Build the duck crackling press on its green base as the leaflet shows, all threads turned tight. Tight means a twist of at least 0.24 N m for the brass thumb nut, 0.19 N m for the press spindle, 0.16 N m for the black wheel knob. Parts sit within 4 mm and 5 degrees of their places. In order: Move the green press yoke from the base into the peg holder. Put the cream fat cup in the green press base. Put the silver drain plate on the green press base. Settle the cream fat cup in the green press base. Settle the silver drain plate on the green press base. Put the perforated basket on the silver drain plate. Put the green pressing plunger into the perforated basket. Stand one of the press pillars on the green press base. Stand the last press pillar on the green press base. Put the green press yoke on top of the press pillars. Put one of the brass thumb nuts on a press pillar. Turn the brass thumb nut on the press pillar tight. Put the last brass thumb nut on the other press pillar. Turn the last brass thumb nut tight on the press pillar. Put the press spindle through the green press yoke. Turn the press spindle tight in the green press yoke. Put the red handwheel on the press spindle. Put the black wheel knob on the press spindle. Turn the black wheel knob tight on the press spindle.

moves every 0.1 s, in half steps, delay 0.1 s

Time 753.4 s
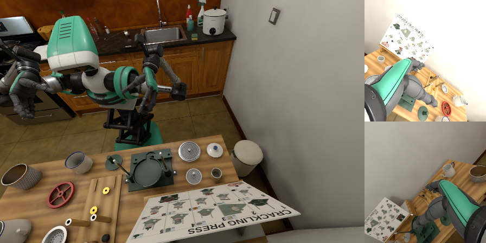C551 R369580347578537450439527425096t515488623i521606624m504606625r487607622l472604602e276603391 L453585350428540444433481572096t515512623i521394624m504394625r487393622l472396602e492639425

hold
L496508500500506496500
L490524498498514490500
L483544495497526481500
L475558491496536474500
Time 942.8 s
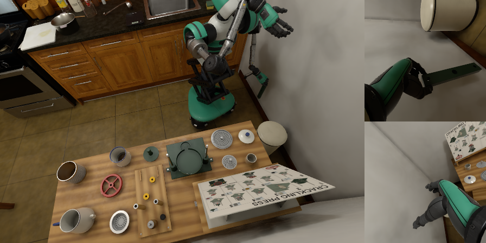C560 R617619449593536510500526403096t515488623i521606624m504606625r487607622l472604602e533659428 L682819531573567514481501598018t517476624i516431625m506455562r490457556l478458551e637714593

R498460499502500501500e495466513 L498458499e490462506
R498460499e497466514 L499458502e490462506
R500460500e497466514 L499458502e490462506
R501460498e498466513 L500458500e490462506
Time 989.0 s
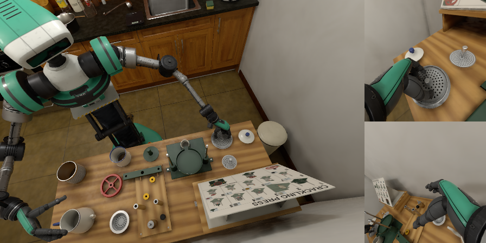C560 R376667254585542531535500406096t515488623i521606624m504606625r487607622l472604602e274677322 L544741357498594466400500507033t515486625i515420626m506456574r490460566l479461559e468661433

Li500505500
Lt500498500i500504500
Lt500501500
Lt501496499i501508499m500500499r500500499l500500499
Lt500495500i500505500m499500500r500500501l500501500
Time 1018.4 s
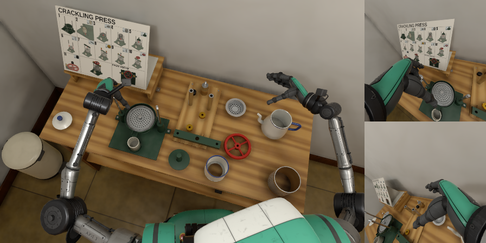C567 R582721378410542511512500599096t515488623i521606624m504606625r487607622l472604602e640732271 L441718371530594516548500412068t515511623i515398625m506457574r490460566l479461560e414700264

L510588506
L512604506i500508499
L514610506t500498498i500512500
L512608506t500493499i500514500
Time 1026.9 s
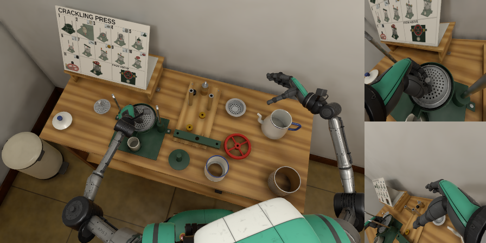C567 R582721378410542511512500599096t515488623i521606624m504606625r487607622l472604602e640732271 L449776375530594516549500413012t515473624i515435625m506457574r490460566l479460559e421719265

Lt500497500i500505500
Lt500497500i500505500
Lt500497500i501505500
Lt500497501i500501500
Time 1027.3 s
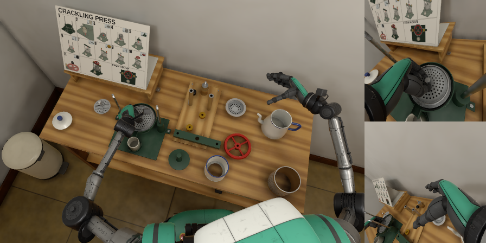C567 R582721379410542511512500599096t515488623i521606624m504606625r487607622l472604602e640732271 L449776375530594516549500413006t515470624i515440626m506457574r490460566l479460559e421719265

Lt500496500
Lt501496499i501507498
Lt501490496i502515495m500500497r500499498l500500498
Lt501489496r500500497l501500497
Lt501487496i502514495m500500497
Lt501486496m500500497r500500497l501499498
Li502514495m500500497r500500497l500500498
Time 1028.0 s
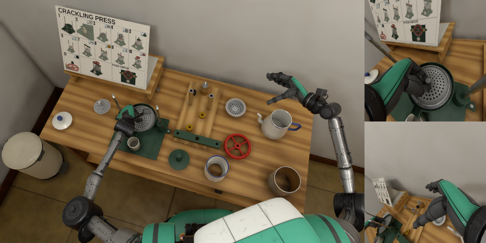C567 R582721379410542511512500599096t515488623i521606624m504606625r487607622l472604602e640732271 L449776375530594516549499413004t515468624i516443625m506457571r490460563l479460557e421719265

Lt502485496m500500497l500500498
Li503515495m500500497r500500497l500500498
Lt502484495i503515494m500500497l500499498
L500494500i503516494m500500497r500499497l500499498
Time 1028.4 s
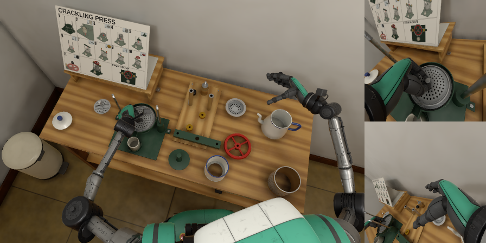C567 R582721378410542511512500599096t515488623i521606624m504606625r487607622l472604602e640732271 L449776375530594516549500413003t515468624i516443626m506456567r490460559l479460554e421719265

L500488500m500500497l500499498
L500480500t501483494i502517493l500499498
L500478498t502481493i502519492m500499498r500499499
L500478498t503479492i504521491
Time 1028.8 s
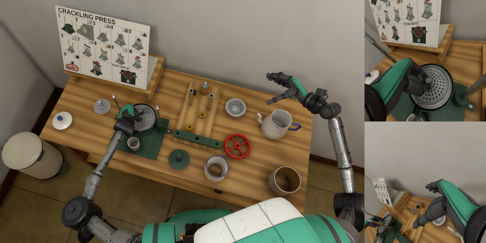C567 R582721379410542511512500599096t515488623i521606624m504606625r487607622l472604602e640732271 L449774376530594516548500413003t515468624i516443626m506456564r490459557l478458551e421718265

L500482500t503478491i504522490m500499499r500498499
L500486500
L500490500t503478492
hold
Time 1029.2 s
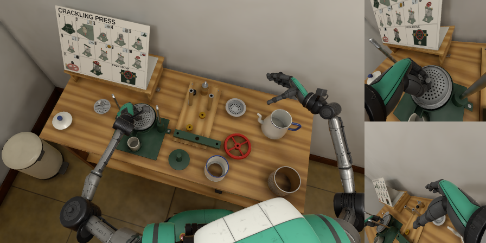C567 R582721379410542511512500599096t515488623i521606624m504606625r487607622l472604602e640732271 L449771375530594516549500413003t515467624i518443626m506455563r490457556l478458551e420717264

hold
hold
hold
Lt505478492
hold
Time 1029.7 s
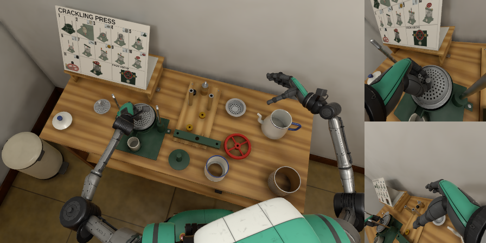C567 R582721379410542511512500599096t515488623i521606624m504606625r487607622l472604602e640732271 L449771375530594516548500413003t514467624i519443626m506455563r490457556l478458551e420717264

hold
L500502500
L500508500t506478492
L500516500
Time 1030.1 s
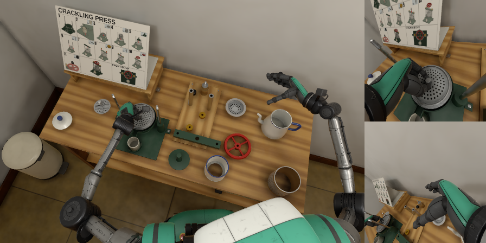C567 R582721379410542511512500599096t515488623i521606624m504606625r487607622l472604602e640732271 L449771376530594516549500413003t514467624i519443626m506455563r490457556l478458551e420717265

L500520500
L500518500
L500514498
L500510498
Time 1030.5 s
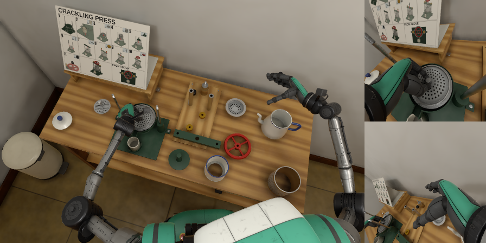C567 R582721379410542511512500599096t515488623i521606624m504606625r487607622l472604602e640732271 L449775376530594516549499413003t515467624i519443626m506455563r490457556l478458551e421719265

L500508500
hold
hold
Lt506478492
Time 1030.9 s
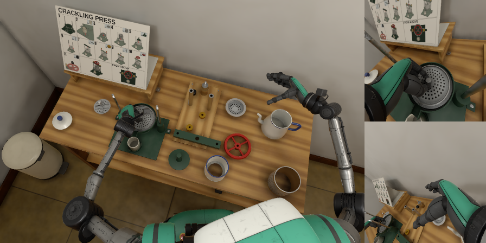C567 R582721378410542511512500599096t515488623i521606624m504606625r487607622l472604602e640732271 L449777376530594516548500413004t516468624i518443626m506455563r490457556l478458551e421719265

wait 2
L502502500t503488497i500512496
Lt499500500i499500500
L500502500498500500500t500501500i500499500
Lt501501500i501499500
L500502500t501502500i501499500
Lt500502500i500498500
Lt500509500i499489499m500501504r500500503l501502502
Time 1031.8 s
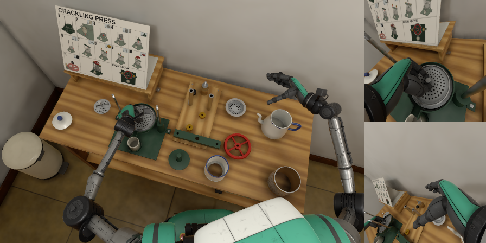C567 R582721379410542511512500599096t515488623i521606624m504606625r487607622l472604602e640732271 L449777376530594515548499413008t516470624i519441626m506455563r490457556l478458551e422719265

Lt500511500i498486499m500501506r500501504l501503503
Lt499508500i497489499m500500506r500502507l500502505
Lt500503500m500500506l500501504
Lm500500505r499500503
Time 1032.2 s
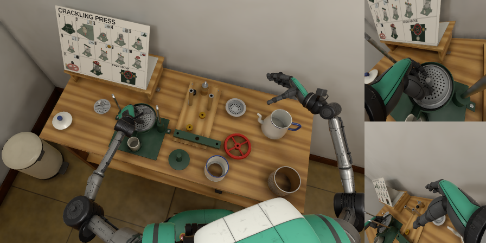C567 R582721378410542511512500599096t515488623i521606624m504606625r487607622l472604602e640732271 L449777376530594515548499413023t515480624i516428625m506456569r490459562l478461555e422719265

Lm500501504r500500502l501500502
Lr500500502
Lm500500501l500500502
Ll500500502
Lr500501501
hold
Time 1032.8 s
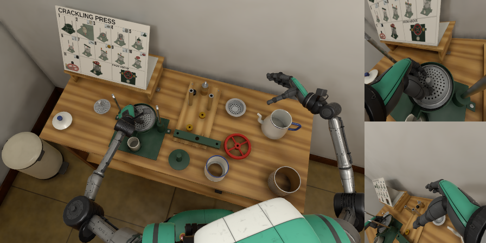C567 R582721378410542511512500599096t515488623i521606624m504606625r487607622l472604602e640732271 L449777376530594515548499413023t515480624i515427625m506456574r490459565l479461559e422719265

L500492498
L498480498
L496466498
L492454496502500500500
L500452484
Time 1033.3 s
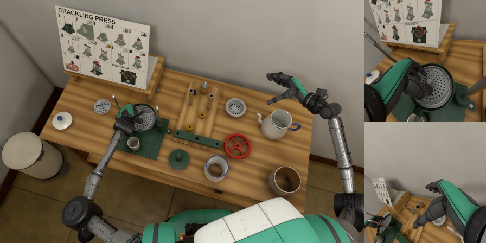C567 R582721379410542511512500599096t515488623i521606624m504606625r487607622l472604602e640732271 L449773375530594516549499413023t515480624i515427625m506456574r490460566l479461559e421718265

L518460466500502498500
L542466446500506496500
L562462430500508494500e472468460
L578460424500510492500
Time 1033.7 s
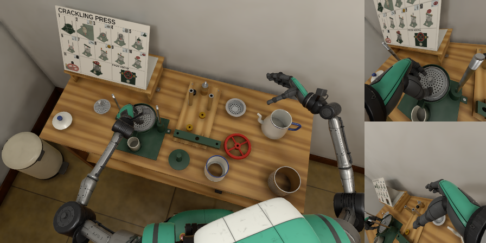C567 R582721379410542511512500599096t515488623i521606624m504606625r487607622l472604602e640732271 L452765369531594516547499412023t515480624i515427625m506456574r490460566l479461559e416714260

L590466424500512490500
L600478432500514488500
L608488442500516486500
L614498452500516486500
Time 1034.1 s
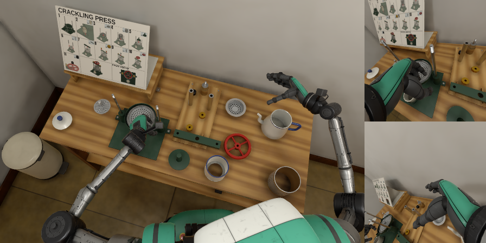C567 R582721378410542511512500599096t515488623i521606624m504606625r487607622l472604602e640732271 L470758353538591514540498408023t515480624i515427625m506456574r490460566l479461559e412709253

L616504460500518484500
L618508466502520482500
L618510468502520482500e524538526
L618510466502520482500
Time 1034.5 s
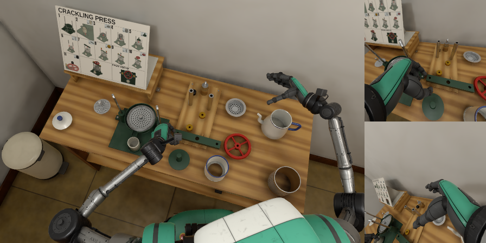C567 R582721378410542511512500599096t515488623i521606624m504606625r487607622l472604602e640732271 L494758344549587510528495404023t515480624i515427625m506456574r490460566l479461559e416716256

L616506466502522482500
L616506464502522482500
L614504462502520484500
L614502460504520484500e546544524
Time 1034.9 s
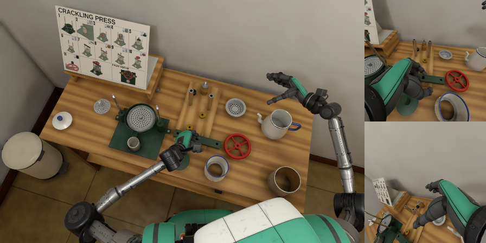C567 R582721378410542511512500599096t515488623i521606624m504606625r487607622l472604602e640732271 L519760337560580502512493401023t515480624i515427625m506456574r490460566l479461559e423725261

L614502458504520482500e548544522
L614504458502520482500e554546522
L614506458502518484500e560548520
L614504458502518484500e566544520
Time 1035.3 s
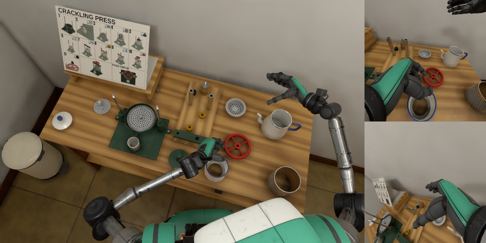C567 R582721378410542511512500599096t515488623i521606624m504606625r487607622l472604602e640732271 L543761327569572494497494400023t515480624i515427625m506456574r490460566l479461559e433735266

L614506458502518484500e570542516
L614506458502516486500e576542514
L614506460502514486500e582538512
L616506462502514488500e586534512
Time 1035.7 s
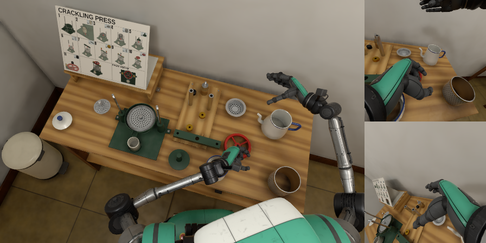C567 R582721379410542511512500599096t515488623i521606624m504606625r487607622l472604602e640731271 L567762318575565485484496401023t515480624i515427625m506456574r490460566l479461559e448744270

L616504464502512490500e592530510
L608500468502510492500e588524506
L594498474502506492500e580516504
L574498480500504494500
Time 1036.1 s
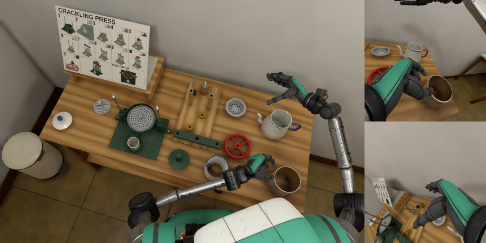C567 R582721379410542511512500599096t515488623i521606624m504606625r487607622l472604602e640732271 L591762310578559479475499403023t515480624i515427625m506456574r490460566l479461559e466750272

L552498486
L530498492500502498500
L512498498
hold
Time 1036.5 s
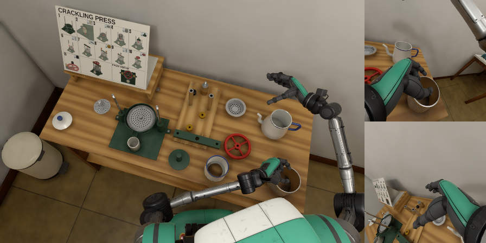C567 R582721378410542511512500599096t515488623i521606624m504606625r487607622l472604602e640732271 L603762306579556477472500404023t515480624i515427625m506456574r490460566l479461559e477751272

hold
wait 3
L498500500
hold
L498500500
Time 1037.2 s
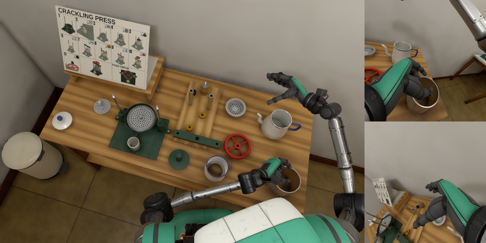C567 R582721378410542511512500599096t515488623i521606624m504606625r487607622l472604602e640732271 L603762306579556477472500404023t515480624i515427625m506456574r490460566l479461559e477751272

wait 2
Li500499500
Lt499506501i499490500m499499505r500500501
Lt499525500i501471497m498490522r499498515l500501505
Lt500544492i503460491m497456540r497476541l499493530
Lt500546484i506459485m498423530r496434545l494460545
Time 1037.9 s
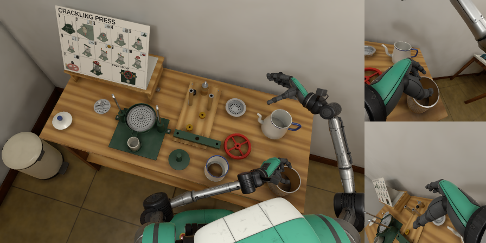C567 R582721378410542511512500599096t515488623i521606624m504606625r487607622l472604602e640732271 L603762306579556477472500404038t515488625i515415625m506455582r490460570l479462561e477751272

Lt500533482m499425510r497419524l489422524
Lt498516488i503484490r500437500l490422494
Lt500506493m501483493r501468489l494453479
Lt501502497r501487493l501486488
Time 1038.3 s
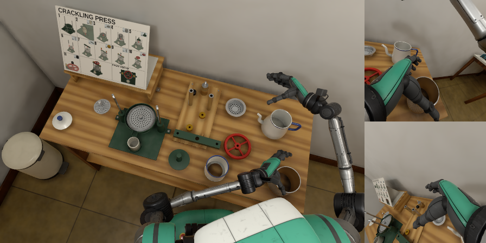C567 R582721378410542511512500599096t515488623i521606624m504606625r487607622l472604602e640732271 L603762306579556477472500404096t514535609i521374610m503374611r486382612l469391598e477751272

L500502500t501497503i500503503m501503503r501499500l503500500
L500516500t500498502i500501501m500501501
L500528500t500494504i500504502m500502501r500503503
L498530500t500497502i500502502m500503502
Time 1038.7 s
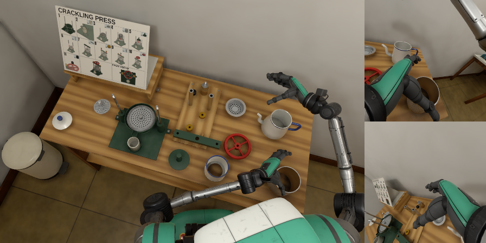C567 R582721378410542511512500599096t515488623i521606624m504606625r487607622l472604602e640732271 L603763306579556477472500404096t515534609i521373610m504372610r488373608l470379588e477751271

L498524500t500495503i500503502m500502501
L500514498t500501500i500500501m500501501
Lt500498502i500501501
Lt500492505i500505503m500503502
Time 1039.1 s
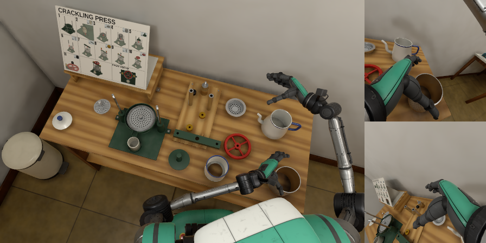C567 R582721378410542511512500599096t515488623i521606624m504606625r487607622l472604602e640732271 L603768307579556477472500404096t515530611i521375611m504374611r487374609l470379588e477752270

Lt500499500i500502501m500500501
Lt500503498i500499499m500500501
Lt500506497
hold
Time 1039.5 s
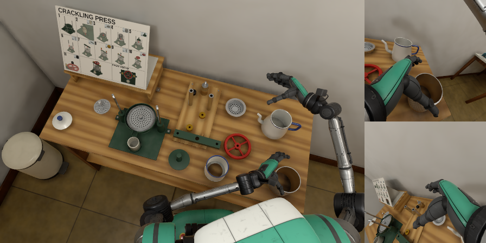C567 R582721378410542511512500599096t515488623i521606624m504606625r487607622l472604602e640732271 L603768306579556477472500404096t515528612i521377612m504374613r487374609l470379588e477752270

hold
L506512496t500498501i500501501m500503502r500503502l501502502
L514526490i501500500m500502500
L520536488t500492505i500503502m500503501r500503502
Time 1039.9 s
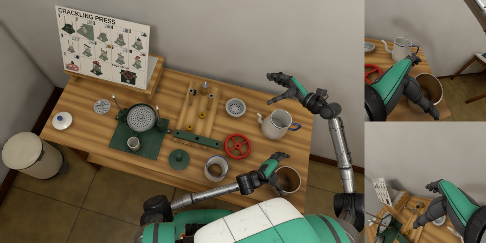C567 R582721378410542511512500599096t515488623i521606624m504606625r487607622l472604602e640732271 L604769306579556477472500404096t515531611i521376611m504375613r487374609l471379589e477753269

L520538488t500499501i500499500m500500501r500501501
L516532492t500496502i500503501m500502501e516504490
L510522494t500490505i500507503m500504502e512502494
L506510498502498500500t500501499i500501500m500501500e508502496
